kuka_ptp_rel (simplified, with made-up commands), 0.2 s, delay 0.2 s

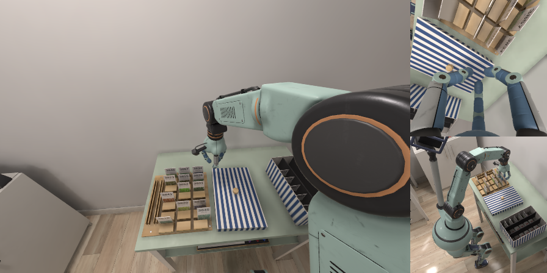R joints -17 14 95 -4 62 18, 450 133 151, -1 -1 -100, 100 0 -1, 24, tips 0 -20 147, 17 10 147, -17 10 147. Torso joints 189. Base. Camera 62 203 622, 77 -6 -64, -8 -100 0

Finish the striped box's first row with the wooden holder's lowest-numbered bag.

PTP_REL {A1 -4.82, A2 4.06, A3 -3.88, A4 -1.04, A5 0.02, A6 5.49}
GRIP(24.8)
